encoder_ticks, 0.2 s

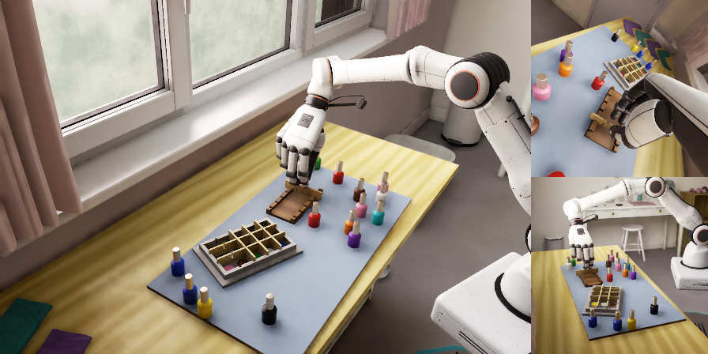R joints -8 41 69 4 101 -146, 640 202 69, 0 0 -100, -42 91 0, 11, tips 21 50 176, 33 82 178, 9 83 178, -14 57 94, -30 55 84. Torso joints 345. Camera -210 923 782, 69 -48 -54, -55 -83 3
1959,2514,2837,2097,3192,382,11,21,50,176,33,82,178,9,83,178,-14,57,94,-30,55,84,345

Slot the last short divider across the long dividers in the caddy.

1960,2520,2846,2106,3175,380,11,21,50,177,33,82,177,9,82,178,-14,57,94,-30,55,84,345
